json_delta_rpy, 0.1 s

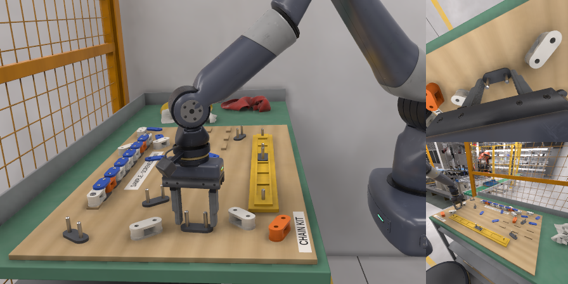R 542 148 36, 0 0 -100, 99 -11 0, 60. Base. Camera 403 907 422, 12 -95 -29, -99 -11 -5

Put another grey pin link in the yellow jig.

{"arm": {"grip": 0.19}}
